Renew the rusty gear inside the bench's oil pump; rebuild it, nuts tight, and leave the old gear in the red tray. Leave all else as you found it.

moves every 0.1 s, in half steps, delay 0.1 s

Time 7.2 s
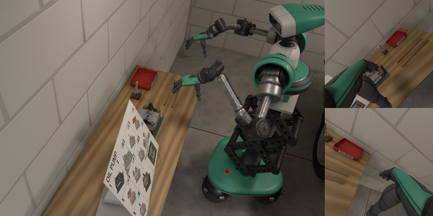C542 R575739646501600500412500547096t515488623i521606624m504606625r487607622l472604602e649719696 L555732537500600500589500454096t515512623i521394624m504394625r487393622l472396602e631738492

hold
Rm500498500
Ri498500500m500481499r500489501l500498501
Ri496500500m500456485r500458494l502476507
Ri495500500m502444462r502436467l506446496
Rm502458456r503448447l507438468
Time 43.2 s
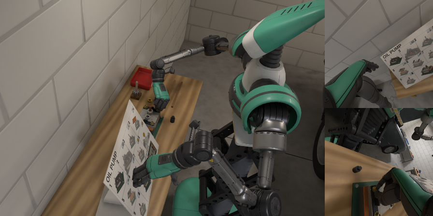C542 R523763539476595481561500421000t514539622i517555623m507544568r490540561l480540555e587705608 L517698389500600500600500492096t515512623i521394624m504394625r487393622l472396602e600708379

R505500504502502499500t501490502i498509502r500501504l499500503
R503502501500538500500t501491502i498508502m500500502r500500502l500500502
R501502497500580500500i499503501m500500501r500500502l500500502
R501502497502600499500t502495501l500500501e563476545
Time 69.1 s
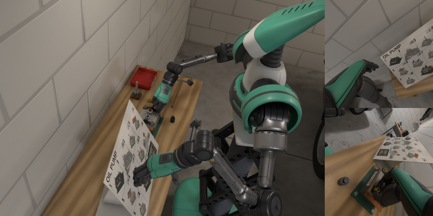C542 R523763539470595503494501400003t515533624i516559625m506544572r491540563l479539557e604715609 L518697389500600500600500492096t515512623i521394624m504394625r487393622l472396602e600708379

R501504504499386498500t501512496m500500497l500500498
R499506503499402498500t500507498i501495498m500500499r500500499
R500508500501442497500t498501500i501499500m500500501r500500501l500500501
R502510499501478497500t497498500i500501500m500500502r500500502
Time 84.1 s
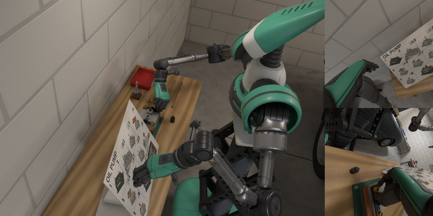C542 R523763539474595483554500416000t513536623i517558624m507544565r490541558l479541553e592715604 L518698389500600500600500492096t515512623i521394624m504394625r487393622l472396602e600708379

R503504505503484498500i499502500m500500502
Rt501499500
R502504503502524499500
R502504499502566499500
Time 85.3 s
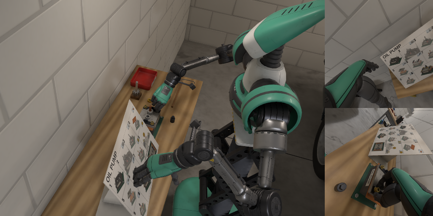C542 R523763540472595512463501407003t513533623i516560625m506543571r490540563l479539557e608717609 L518698389500600500600500492096t515512623i521394624m504394625r487393622l472396602e600708379

R502502499500480500500m500500497r500500497
R506504501501440497500t503515495m500500497r500500497l500500498
R507504503501406497500l500500498
R506504506499392498500m500500497r500501497l500500498
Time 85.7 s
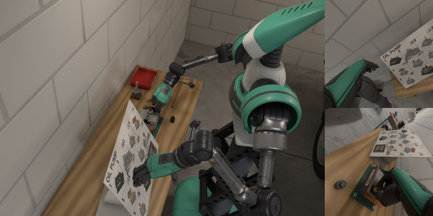C542 R523763540470595507479501402000t511537622i517557623m506543568r490541560l479540554e606715610 L518698389500600500600500492096t515512623i521394624m504394625r487393622l472396602e600708379

R504506507499388498500
R504506507500388500500t505514495i502487495m500501498r500501498l500501498
R504504507502406499500t503508498i501493498m500500499r500500499l500501499
R504504507502446499500t500501500i500499500m500500501r500500501l500500501
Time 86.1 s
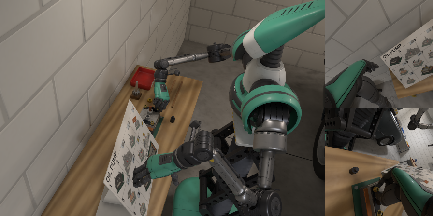C542 R523763539474595484552500414000t510538622i516557623m506544565r490542557l479540552e593715605 L518698389500600500600500492096t515512623i521394624m504394625r487393622l472396602e600708379

Rt500499500i500501500
R505504504502496499500t500499500
hold
hold
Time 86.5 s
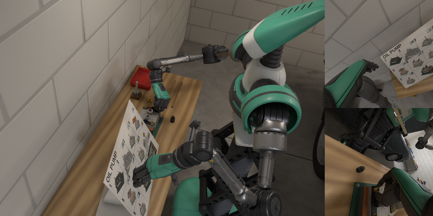C542 R524763540478595479571500429001t508535623i516560624m506544566r490541558l478540553e587715601 L518698389500600500600500492096t515512623i521394624m504394625r487393622l472396602e600708379

R499502503
Rt503502499
hold
R500502500500522500500t504502499i501498499
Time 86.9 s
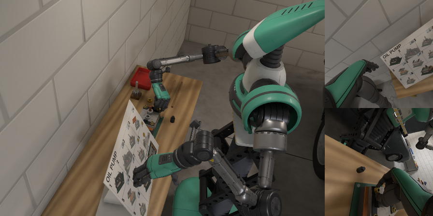C542 R524763540479595479571500429002t508535623i516560624m506544566r490541558l478540553e587715601 L518698389500600500600500492096t515512623i521394624m504394625r487393622l472396602e600708379

R501500497500566500500
R501498497500602500500t504502500i501497499
R501498497500618500500t508497502i499504501m500500508r500499507l501499506
R499496496498618501500t506503500i499499500e579506525
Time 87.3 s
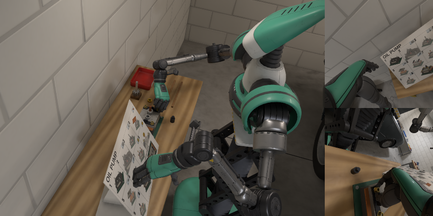C542 R524763539473596489539501408001t509535622i517560624m506544566r490541558l478540553e596715606 L518698389500600500600500492096t515512623i521394624m504394625r487393622l472396602e600708379

R501498494498614501500t506509498i501491497m500500503r500500503l500500502e568526501
R498496494499602503500t503516495i502486495m500500497r500500497l500500498
R497494495499564503500t503516495i502486495m500500497r500500497
Ri502487496m500500497r500500497l501501498
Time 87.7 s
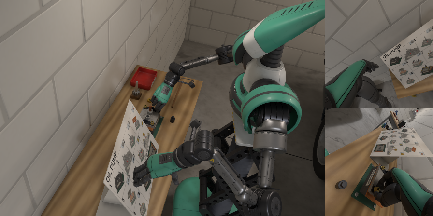C542 R523763540473595513463502407001t513536623i516560623m506543571r490541563l479540557e608718608 L518698389500600500600500492096t515512623i521394624m504394625r487393622l472396602e600708379

R501498497498504501500t504516494m500500497r500500497l501501498
R502498496498490501500t504516494m500500497l500501498
R505500497500452500500t504517494i502488496m500500497r500501497l500500498e486480512
R506500498500414500500
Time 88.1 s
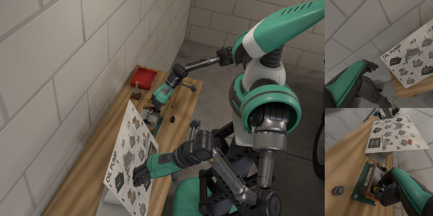C542 R523762540473595515455501411000t513537623i517558623m506543567r491541559l479540554e609719608 L518698389500600500600500492096t515512623i521394624m504394625r487393622l472396602e600708379

R506500501499394498500m500501497l500501498
R505502504499388498500i502487495r499501498
R505502504499386498500
R505500504499394498500t503511496i501490496r500501499
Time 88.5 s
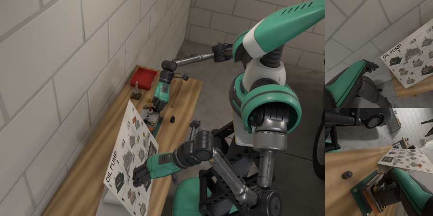C542 R523763540470595495519501402000t513537623i517558624m507544564r490542557l478541552e600715608 L518698389500600500600500492096t515512623i521394624m504394625r487393622l472396602e601708379

R504500502499432498500t501503499i500497499r500500501
R504500502499472498500t500499500i500501500m500500501r501499501l500499501
R504500502502494499500t500499500i500502500
R506500501502508499500
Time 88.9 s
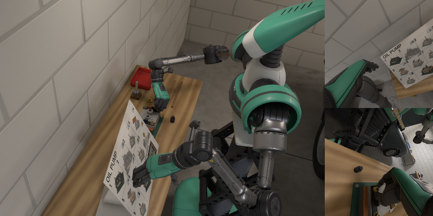C542 R523763539477595481564500423001t513536623i516559624m507544563r490542557l478541552e590715602 L517698389500600500600500492096t515512623i521394624m504394625r487393622l472396602e600708379

R502500499500546500500
R501500497500584500500
R501500497500606500500
R501498494500608500500t502500500i501499500e570498531
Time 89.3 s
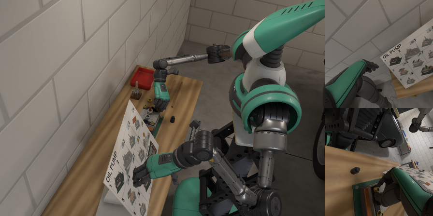C542 R523763540473596489539501408003t512535623i516561624m507544564r491541557l478541552e596715606 L518698389500600500600500492096t515512623i521394624m504394625r487393622l472396602e600708380

R499498496499608503500i501499500
R497496495499598503500t504502500i500501501m500499510r499499509l501499507
R497496495498562504500t504509498i500494499m500499508r499499507l501499505
Rt504516495i501487495m500500503r499500502l500500502
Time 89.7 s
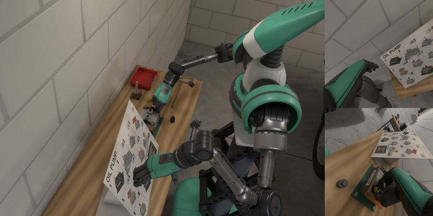C542 R523763540472595511468502405004t513534623i517562624m507544566r491541559l478540554e607716610 L518698389500600500600500492096t515512623i521394624m504394625r487393622l472396602e600708379

Rt504518494i502485494m500500497l500500498
R502500499500490500500t503519493i502487495
R504500499499452498500t503518494m500500497r500500497l501501498e484486508
R506500501499414498500m500500497l501501498
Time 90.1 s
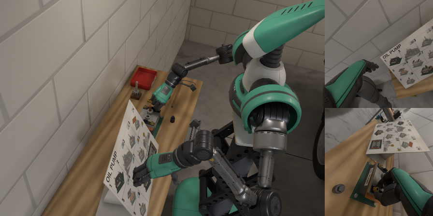C542 R523762540472595513460501409000t513536623i516558623m507543569r490540561l479540555e608716609 L518698389500600500600500492096t515512623i521394624m504394625r487393622l472396602e600708379

R504500502500392500500m500500497r500501497l500501498
R504502502500388500500t505516494m500500497r500501497l500500498
R504502502499386498500
R505500504499396498500t503511496i501491497l500500499
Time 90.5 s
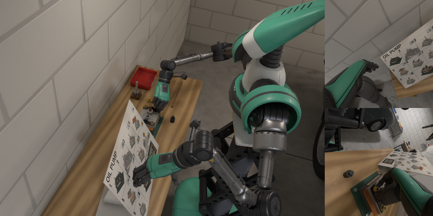C542 R523763540470595493525501403000t512538623i516558624m507544565r490541558l479541553e599714608 L518698389500600500600500492096t515512623i521394624m504394625r487393622l472396602e600708379

R504500502501434497500t501503499i500497499m500500501r500500501l500500501
R504500502502474499500t500499500i500501500
Ri500502500
R504500502500508500500t501500500
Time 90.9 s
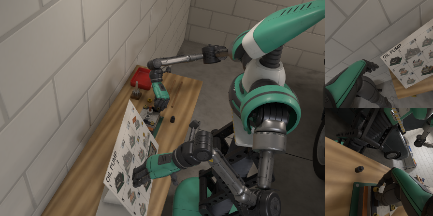C542 R523763539478595479568499427001t512536623i516559624m507544565r490541558l478541553e588715602 L517698389500600500600500492096t515512623i521394624m504394625r487393622l472396602e600708379

R502502499502548499500
R501502497502588499500
R501500497501610502500
R501498497501612502500
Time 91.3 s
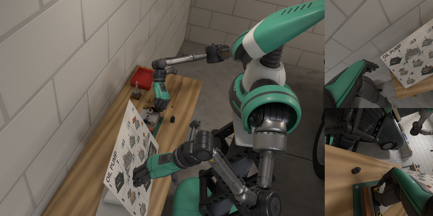C542 R523763539473596488543501410002t510535623i516561624m507544565r490541558l478541553e595715606 L518698389500600500600500492096t515512623i521394624m504394625r487393622l472396602e600708379

R499498496498610501500t503502499
R497496495497602502500t505502500i500502501m499500509r500499508l501498506e547512503
R497496495498566504500t505509498i501495499m499500507r500499506l501499505
Rt504516495i502487496m500500502r500500502l500500501
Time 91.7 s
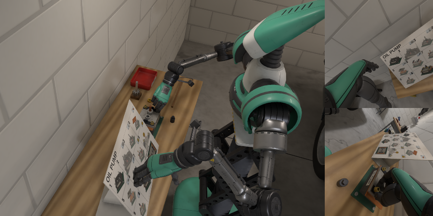C542 R523763540472595510470502404003t512535623i516562624m507543567r490541560l478540554e607715610 L518698389500600500600500492096t515512623i521394624m504394625r487393622l472396602e600708379

R501498497t504519494i502485495m500500497r500500497l501500497
R501500497500494500500t504519493r500500497l501500498
R503500498499458498500m500500497r500500497l501501498
R504500499499422498500i502488496m500500497r500500497l500501498
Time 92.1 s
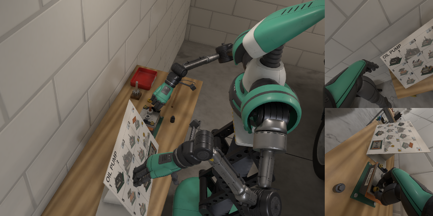C542 R523762540472595513461501408000t512538623i516558623m506543569r490540561l479539555e608716610 L518698389500600500600500492096t515512623i521394624m504394625r487393622l472396602e600708379

R506500501500398500500m500500497
R506502501500390500500m500500497r500501497l500500498
R504502502499386498500
R505500504499390498500t505513495i502490496
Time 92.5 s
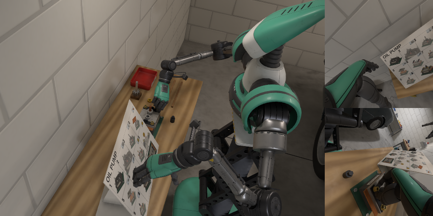C542 R523763540470595494522501403000t512538623i516558624m506543566r490540558l479540553e599713609 L518698389500600500600500492096t515512623i521394624m504394625r487393622l472396602e600708379

R505500504499424498500t502505499i501496499m500500501r500500501
R504500502502466499500t500499500i500501500r500499501l500500501
R505500504502492499500i499502500
Rt500499499i499502500
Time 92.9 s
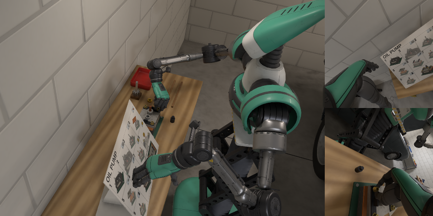C542 R523763539478595479569500428000t512537623i516559624m507543565r491541558l479540552e587714602 L517698389500600500600500492096t515512623i521394624m504394625r487393622l472396602e600708379

Ri500501500
R500500500
Rt502502500
Rt503502500
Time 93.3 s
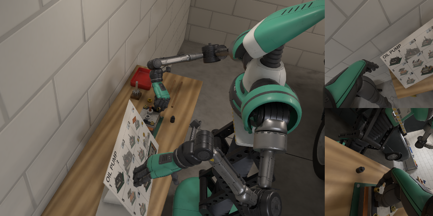C542 R524763540479595479569500428003t510534623i516561624m507543566r491540558l478540553e587714602 L518698389500600500600500492096t515512623i521394624m504394625r487393622l472396602e600708379

R502500499500504500500t503503500
R501500497500542500500
R501500494501586502500
R504500495501612502500t502503499
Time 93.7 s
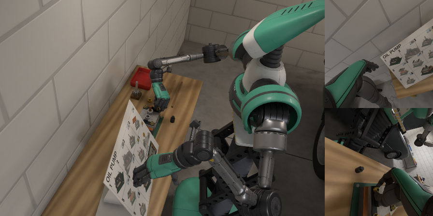C542 R523763539477595482562500421002t512535623i516561624m507543566r491540558l478540553e589714603 L518698389500600500600500492096t515512623i521394624m504394625r487393622l472396602e600708379

R504498495498616501500
R503496493498612501500t502503499e571514513
R498496494498610501500t505500500i499505501m500500503r500500502l500499502
R497498495497584502500t504505499i500498499m500500508r500500507l500499506e538538482
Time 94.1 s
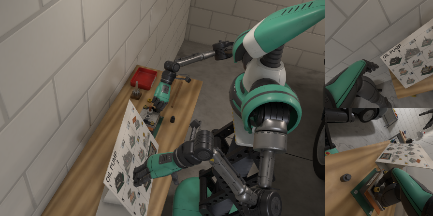C542 R524763540470595505489502401002t512535623i516561624m507543566r491540558l478540553e604714610 L518697389500600500600500492096t515512623i521394624m504394625r487393622l472396602e600708379

R498496497498542504500t504512497i501490497m500500504r499501504l501500503
R501498497t504518494i502483494m500501499r499501499l501501499
R501498497500500500500i502487496m500500497r500500497
R502500496500472500500t504517494m500500497r500500497
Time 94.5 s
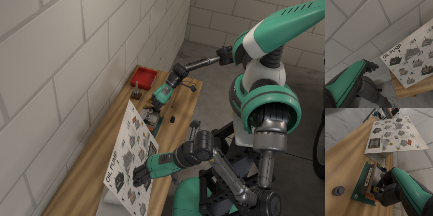C542 R523762540473595515453500412000t513536623i516558623m507543570r490541562l479540556e609718608 L518698389500600500600500492096t515512623i521394624m504394625r487393622l472396602e600708379

R505500497502432499500m500500497r500501497l500500498
R506500501500402500500t505517494i502489496r500501497l500500498
R506500501499390498500t506518494m500500497
R506500501499386498500i502488496m500500497r500501498l500501498
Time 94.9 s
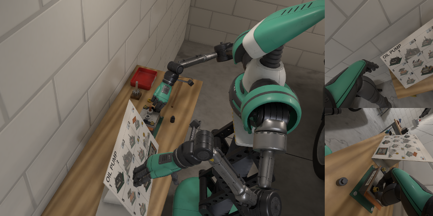C542 R523762540469595504490502400000t512537623i516557623m507544566r490541558l479540553e604714610 L518698389500600500600500492096t515512623i521394624m504394625r487393622l472396602e600708379

R504500502499386498500t505516495
R506498501499412498500t503508497i501494498m500501500l500500499
R506500501500454500500t500500499i500501500m500500502r500499501l500499501
R506500501502486499500t500499500
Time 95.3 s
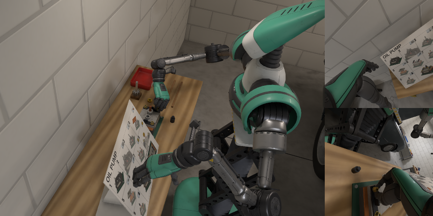C542 R523762539475595482560500420000t512537623i516557623m507544564r490542556l478541551e590715604 L518698389500600500600500492096t515512623i521394624m504394625r487393622l472396602e600708379

Ri500502500
R503500501502528499500t501501500
R499500498500570500500
R501500497500598500500t502502499i500499500
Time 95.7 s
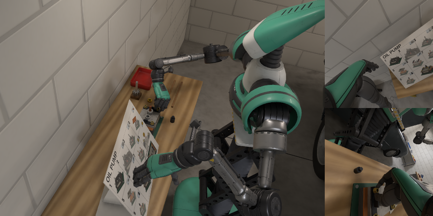C542 R524762539476595482560500420003t510534624i516559623m507544565r490541558l478540552e590715604 L518698389500600500600500492096t515512623i521394624m504394625r487393622l472396602e600708379

R501498497500608500500t502502499i500499500
R501498497500610500500t503503499e566498524
R499498496499608503500t505501500i499504501m500500503r500500502l501500502
R498498497498582504500t505505499i500498500m499500508r500499508l501499506
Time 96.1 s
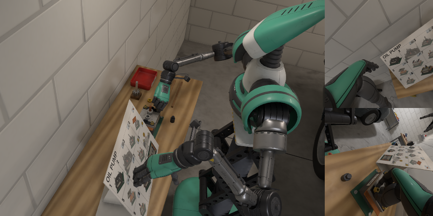C542 R524763539471596504493502400003t511534623i516559624m507544566r490541558l478540552e604714610 L518698389500600500600500492096t515512623i521394624m504394625r487393622l472396602e600708379

R498496497498542504500t504512497i501490497m499500504r500500505l501500504
Rt504519494i503484494m500500499r500501500l500501500
R501498497500500500500m500500497r500500497l501501498
R503500498500474500500t504518494m500500497r500500497l501500498
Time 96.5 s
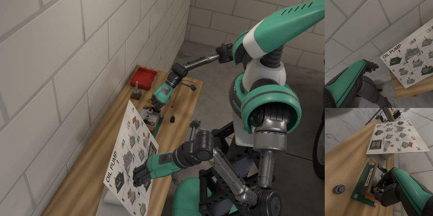C542 R523762540472595514458501409000t513535623i516558624m506544570r490541563l479540557e608716610 L518698389500600500600500492096t515512623i521394624m504394625r487393622l472396602e600708379

R504500499500434500500m500500497r500500497l500501498
R506500501500404500500m500500497l500500498
R504500502499392498500t506516494m500500497r499501497l500500498e445500481
R504500502499388498500m500500497l500501498
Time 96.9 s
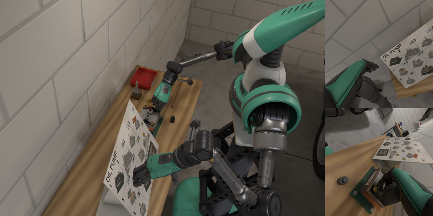C542 R523762540469595503494501400000t512537623i517557623m506544566r490541559l479541553e603712611 L518698389500600500600500492096t515512623i521394624m504394625r487393622l472396602e600708379

R504498502499386498500
R504498502500408500500t503508498i500494498m500501500l500500499
R506498501500450500500t499500500i500500501m500500502r501500501l500499501
Rt499499500i500501500
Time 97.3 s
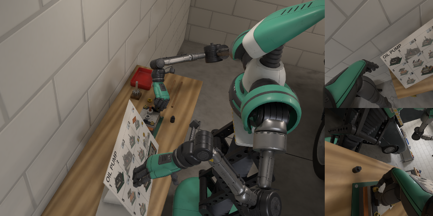C542 R523762539476595481563500422000t512537623i517557623m506544563r490542557l478542552e589714603 L518698389500600500600500492096t515512623i521394624m504394625r487393622l472396602e600708379

R504500502502498499500i501502500
R503500501502524499500t501501499
R501500497502566499500
R501500497500600500500i500499500
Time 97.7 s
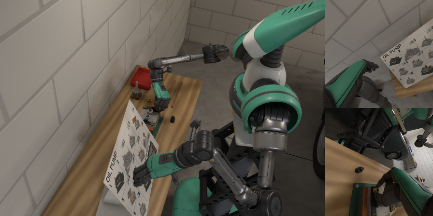C542 R524762539477595481565500424003t510534624i517559624m506544565r491542558l478541553e589714603 L518698389500600500600500492096t515512623i521394624m504394625r487393622l472396602e600708379

R501498497500612500500t502502500
R501498497498612501500i500498500
R499498496499608503500t503503499i500497499e562516507
R498496497498588504500t505504499i499500500m500500508r499499508l501498506
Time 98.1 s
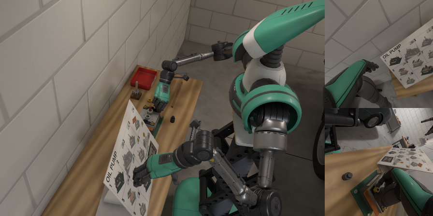C542 R524763539471596502498502400003t511534623i517560624m506544565r491542558l478541553e603713610 L518698389500600500600500492096t515512623i521394624m504394625r487393622l472396602e600708379

R498496497497550502500t505511497i500493498m500500506r499499505l501499504
Rt505518494i501486495m500500501r499500501l501500501
hold
R502498499501480502500t503517494i502487495l501501498
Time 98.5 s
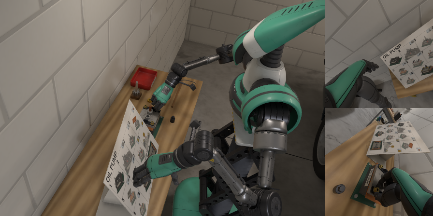C542 R523762540472595513460500409001t512535623i516558624m507544571r490541563l479540557e609717609 L518698389500600500600500492096t515512623i521394624m504394625r487393622l472396602e600708380

R504500499501440502500t503517494m500500497r500501497l500500498e477484508
R504500502500406500500m500500497l500500498
R504500502499392498500i502487495m500500497r500501497l500500498
R504498502500388500500
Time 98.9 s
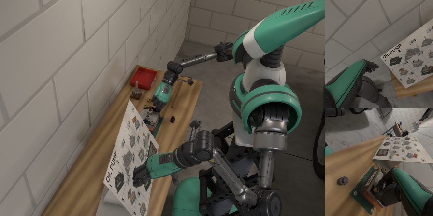C542 R523762540469595503494501400000t511537623i516557623m507544566r490542559l479540554e604714610 L518698389500600500600500492096t515512623i521394624m504394625r487393622l472396602e600708379

R504498502500386500500m500501498r500501498l500501498
R502498503500406500500t502509498i501493498m500500499r500500499l500500499
R502498503500446500500t501501500i500499500m500500501r500500501l500500501
Rt501499500i500502500
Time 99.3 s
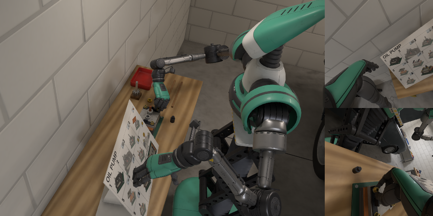C542 R524762539476595481564500423000t510537623i516557623m507544564r490542557l478541552e589715603 L518698389500600500600500492096t515512623i521394624m504394625r487393622l472396602e600708379

Rt501499500i500502500
R503500501502500499500
hold
hold
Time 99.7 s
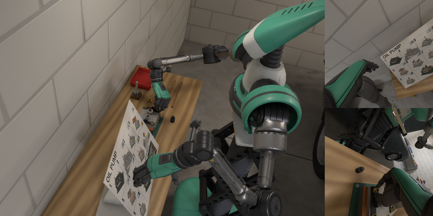C542 R524762539478595479570500428003t510534623i516559624m507544566r490542558l478541553e587715602 L518698389500600500600500492096t515512623i521394624m504394625r487393622l472396602e600708379

R499500498500548500500t502502499i500499500
R501500497500594500500
R502498499500616500500
R501498497499616503500e578494535
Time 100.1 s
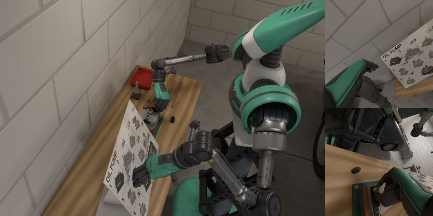C542 R523763539474596487545501411002t511535623i516559624m507544566r490542558l478541553e594715605 L517698389500600500600500492096t515512623i521394624m504394625r487393622l472396602e600708379

R499498496499614503500t501502499i500498499e571516511
R497498495498610501500t505499501i499503501m500499505r500498505l500499504e561536487
R495496496497580502500t505505499i500496499m499500507r500498506l501499505
R498496497499538503500t505513497i502489497m500500503r500499503l501499502
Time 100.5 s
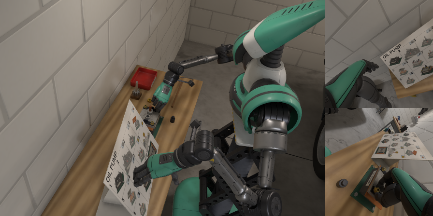C542 R523762539472595511469502405003t511534623i516560624m507544567r490542559l478540554e608718608 L518698389500600500600500492096t515512623i521394624m504394625r487393622l472396602e600708379

Rt504519494i503484494m500501498r500501498l500501498
Rm500500497r500500497l500500498
R503500498500470500500t505517494i502487495m500500497r500500497l501501498
R506500498500428500500m500500497r500501497l501501498
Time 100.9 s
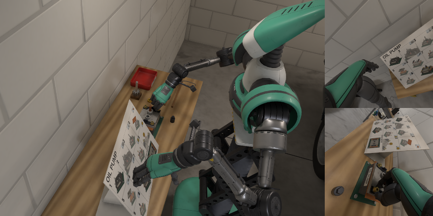C542 R523762540473595515453501412000t512537623i517556623m507544568r490541561l478540555e610720607 L518698389500600500600500492096t515512623i521394624m504394625r487393622l472396602e600708380

R507500503500400500500m500500497r500501497e457474511
R507500503499392498500m500500497l500500498
R507500503499388498500i503486495m500500497r500501498l500500498
R505498504499388498500t505514495i502487495
